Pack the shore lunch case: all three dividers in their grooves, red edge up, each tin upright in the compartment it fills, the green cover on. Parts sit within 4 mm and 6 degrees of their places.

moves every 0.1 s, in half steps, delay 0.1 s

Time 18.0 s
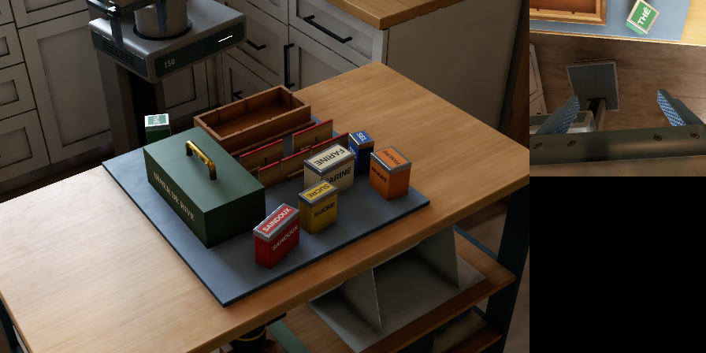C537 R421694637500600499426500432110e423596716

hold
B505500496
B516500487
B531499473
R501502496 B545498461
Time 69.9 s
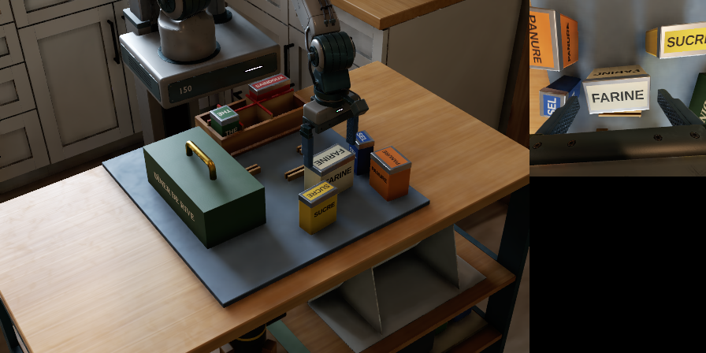C537 R524729564500600499422500437110e494634639

R501524501
hold
R500502500
R500500500500502500475
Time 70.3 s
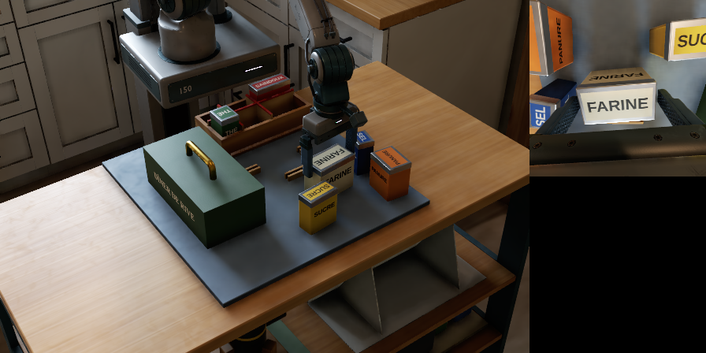C537 R524733564500600499422500437110e495636639

hold
R500500500
hold
R499498501
R496486510
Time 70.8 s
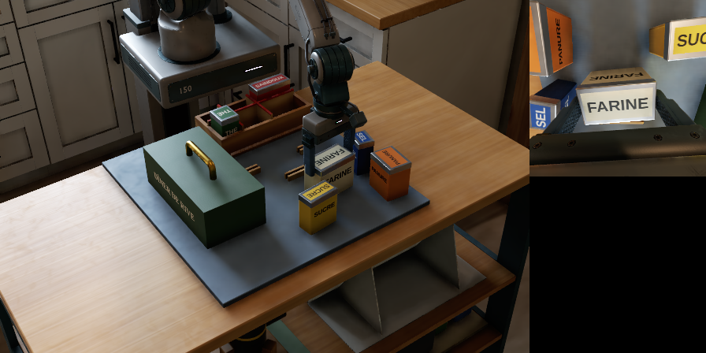C537 R524733564500600499422500438097e495635639

R491470525
R481454550500502500500
R471448576
R466450591500504500500
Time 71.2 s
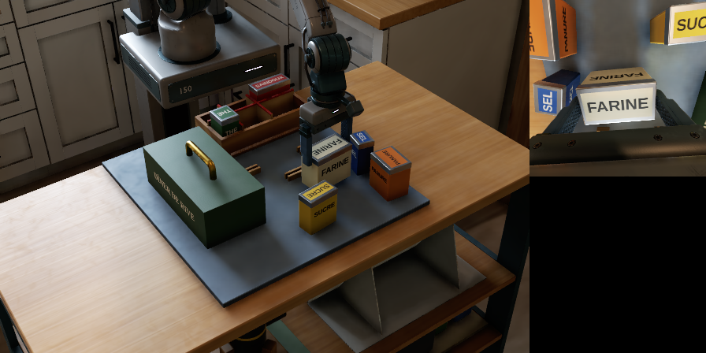C537 R521725575501600499421500439097e491625648

R465456595e466432577
R462460595501504501500e461438576
R464462597501504501500e453440573
R464462597501504499500e444444571
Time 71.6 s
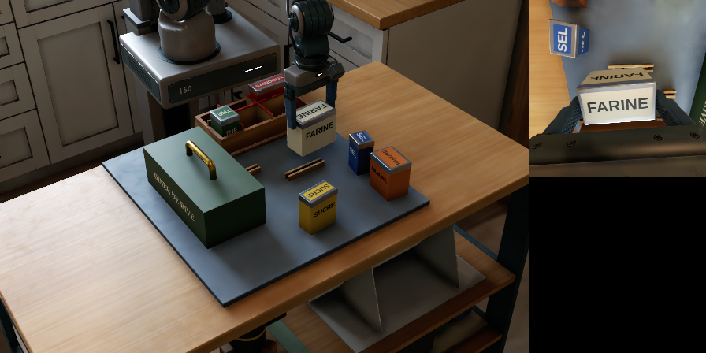C537 R514717593500600499419500441097e482610664

R462462598500504500500e434450570
R462462598501504501500
R465464595501504501500
R469472585500504500500
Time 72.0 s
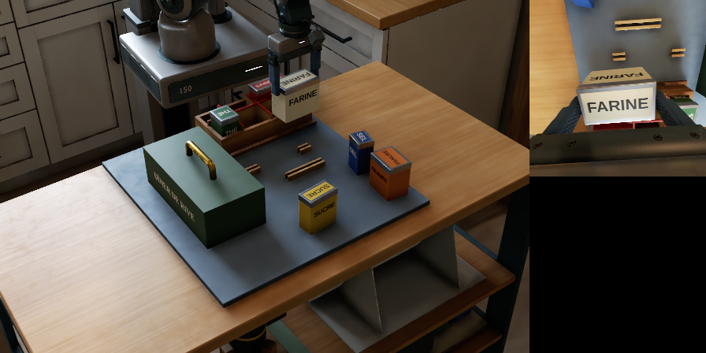C537 R506709614501600499418500443097e466600679

R474480571500504500500
R483492549
R490500529
R495502512
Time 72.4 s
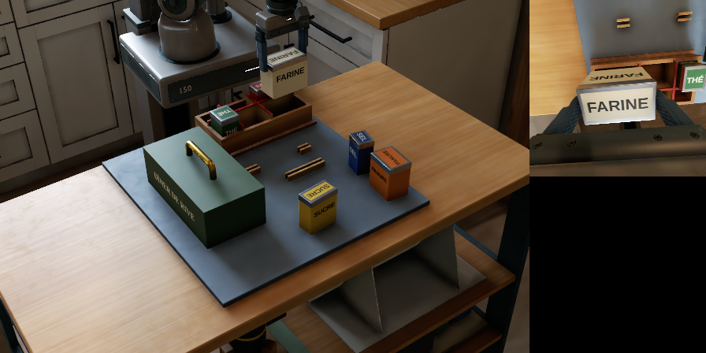C537 R501707628501600499416500445097e455597684

hold
R500498500
hold
R500500500
R500508500
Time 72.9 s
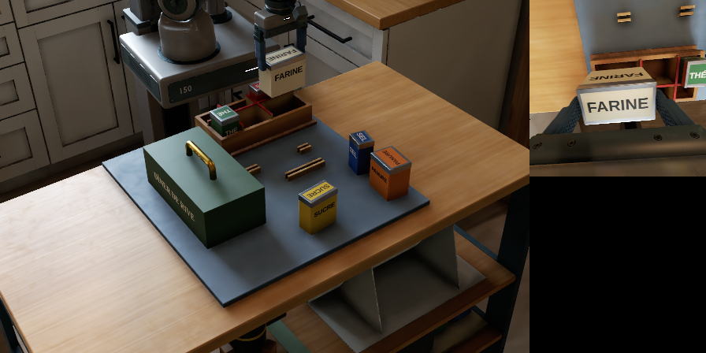C537 R501707629501600499416500445097e455597684

R500520500
R500534500
R500546500
R500546500
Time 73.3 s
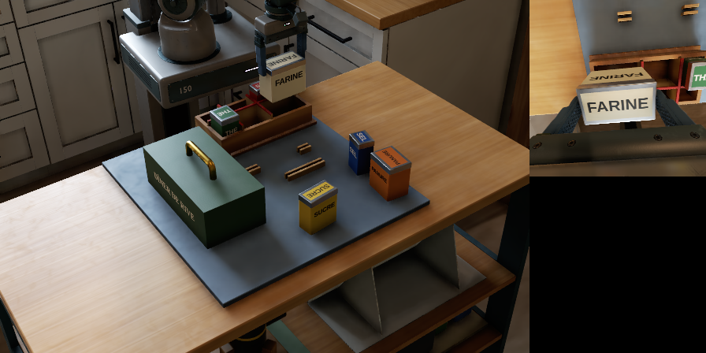C537 R501713629501600499416500445097e461598682

R500546500
R499552501
R500558500
R500550500
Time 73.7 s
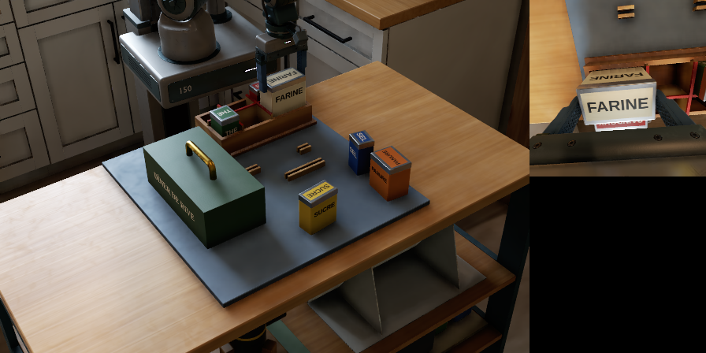C537 R502725629501600499416500445097e470601678

R499532499
R499514501
hold
hold
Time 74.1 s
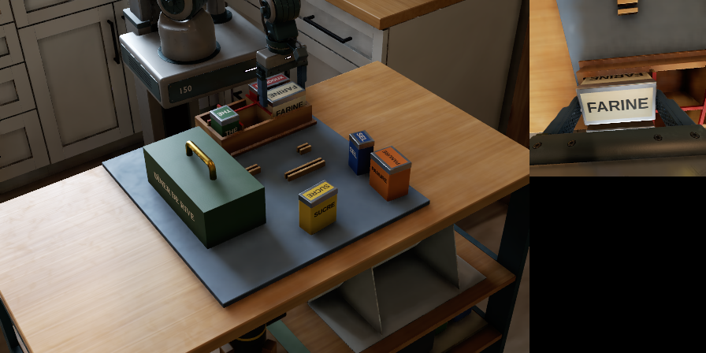C537 R502731629501600499416500445097e473603676

R500502500500500500510
hold
hold
hold
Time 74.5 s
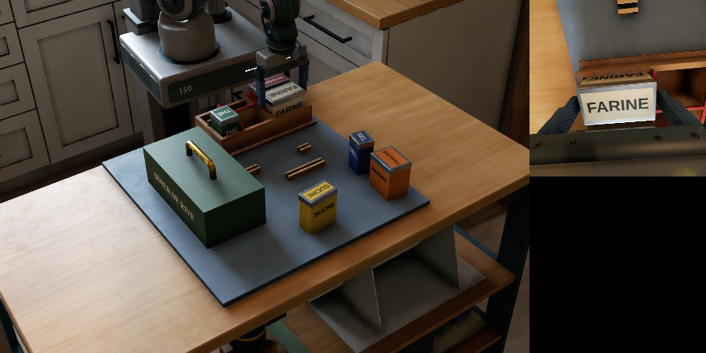C537 R502731629501600499416500445107e473603676

R500490500
R500474500
R509456487500502500500
R529444465
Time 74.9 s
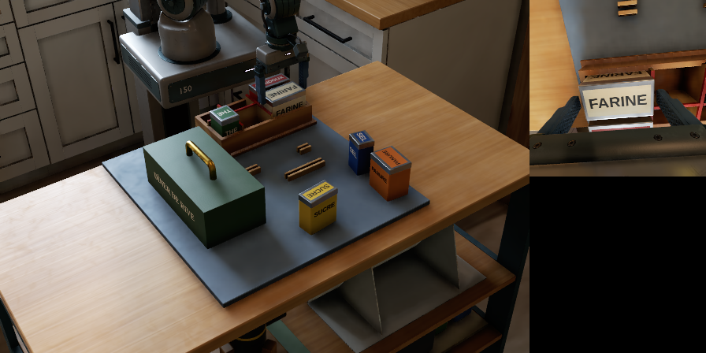C537 R503724627501600499416500446107e470602678

R548452444501502501464
R560474430501504501500e551524476
R565490422500504500500e565534467
R568498419e564540459
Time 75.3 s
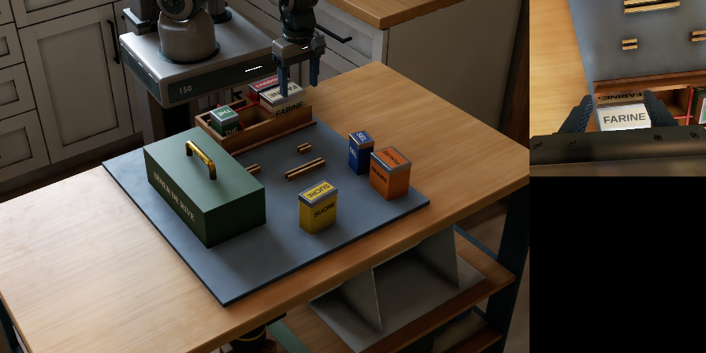C537 R516719611500600500415500448071e479606673

R567500420500504500500e561544453
R567502420e557548452
R568502419499504499500e553552451
R568500419500504497500e548556449
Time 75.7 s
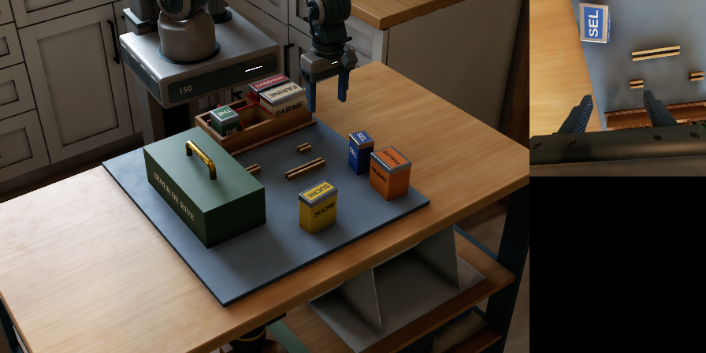C537 R529719595500600500413500450071e491617663

R567500420500504497500
R567502420499504499500
R567502420
R568502419499504499500
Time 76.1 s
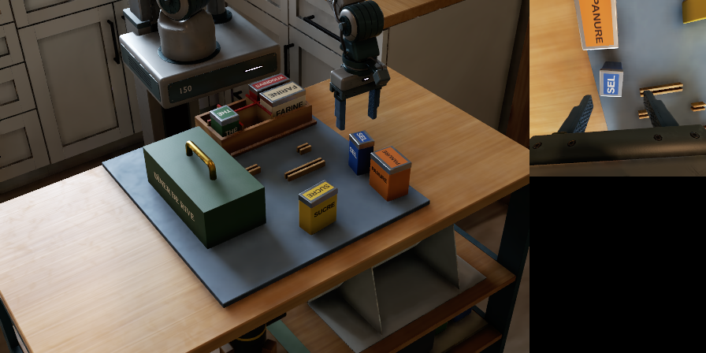C537 R545719576500600500412500452071e501632650

R561504426
R554506438499502499500
R540508453499502499500
R524512470
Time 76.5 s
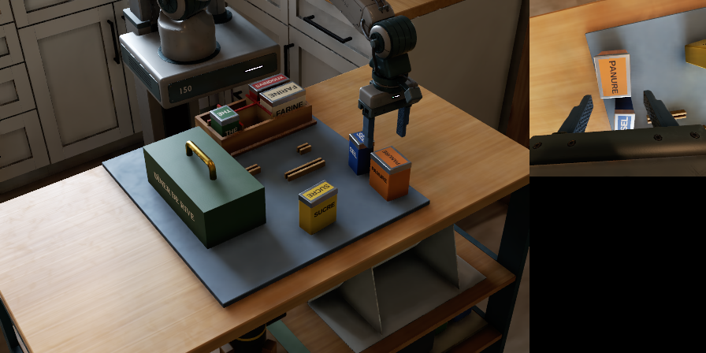C537 R555720565500600500411500454071e505650637

R512512487
hold
hold
hold
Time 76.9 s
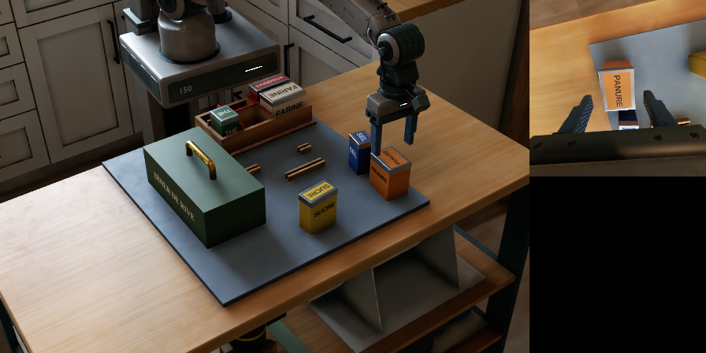C537 R556722563501600499411500454071e506654635

R499512499
R501526499
R500538500
R500542500
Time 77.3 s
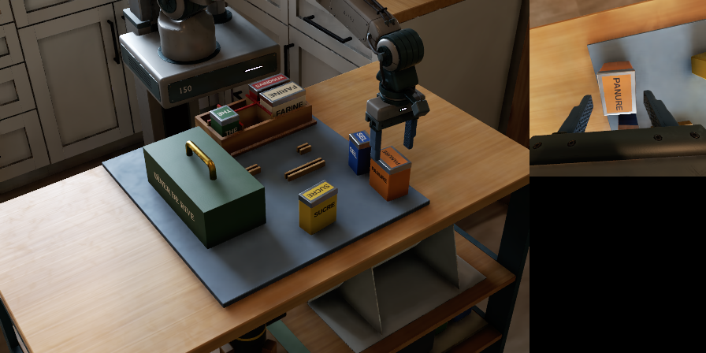C537 R556728563501600499411500454071e506655635

R500534500
R500524500500502500500
R500512500
R500502500500500500500
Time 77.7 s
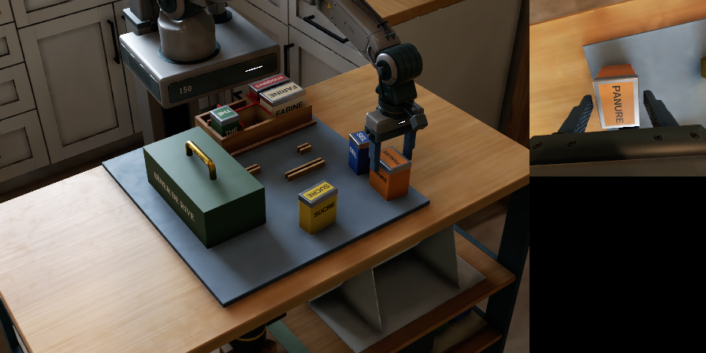C537 R557733563501600500411500455071e507657634

hold
R499500499500500500472
hold
R500500500
hold
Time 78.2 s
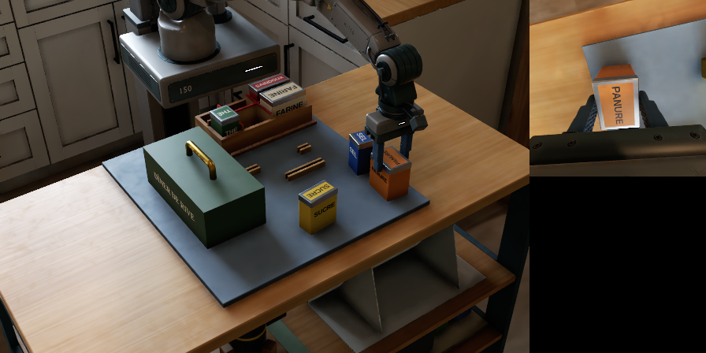C537 R556733563501600499411500455055e507658634

R500496500
R500480500
R500458500
R499426501
R493404505500496500500
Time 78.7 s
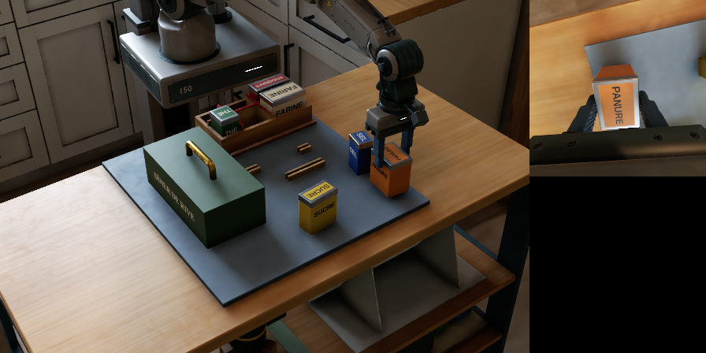C537 R557724563501600500411500455055e506655634

R478402515500486500500
R460416526500476500500
R449442535500468500500e475414548
R444466541500464500500
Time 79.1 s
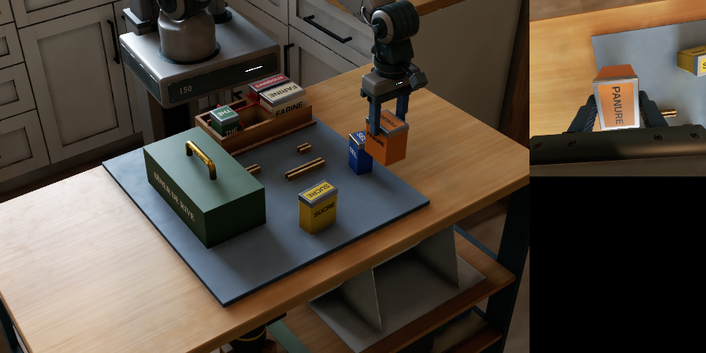C537 R551708566501600499418500443055e501639641

R441484544501462501500
R440492543501462501500
R441496541500462500500
R443496543500462500500
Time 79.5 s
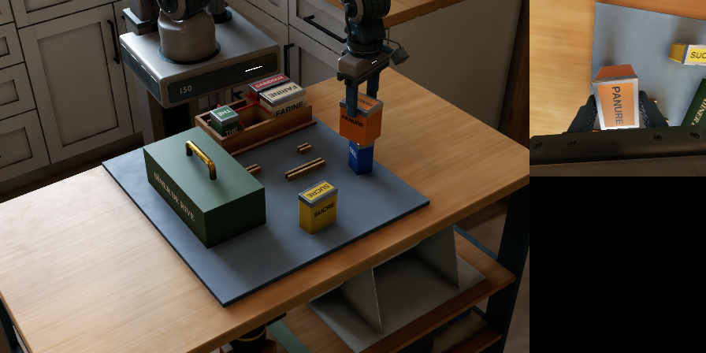C537 R538705576501600500437500422055e492624651

R443496543500464500500
R441498541501464501500
R441498541501462501500
R441496541500462500500
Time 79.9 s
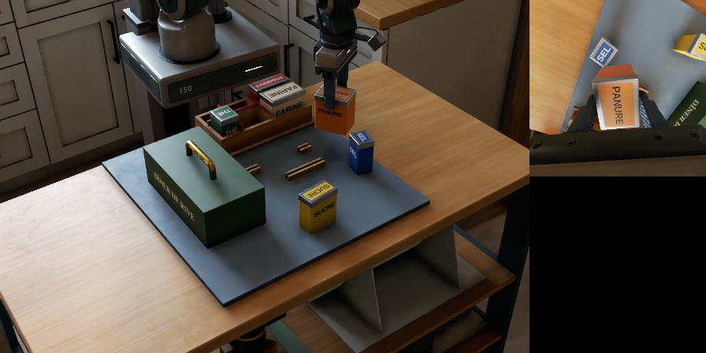C537 R525705585501600500461500408055e482613657

R441496541500464500500
R441496541500464500500
R441498541500462500500
R441496541500462500500
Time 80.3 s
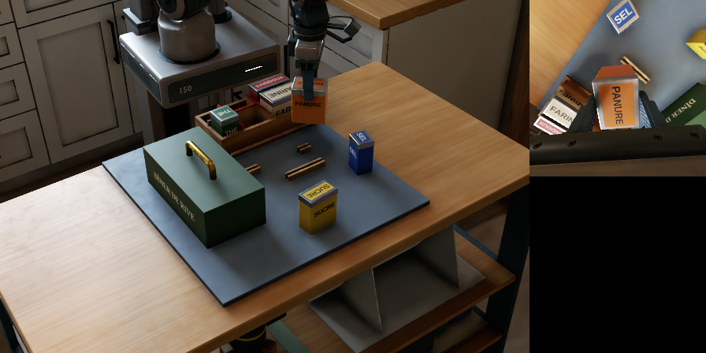C537 R511704595501600500493500400055e471606664

R441496541501464501500
R443498543501464501500
R443498540499462501500
R441496541500462500500
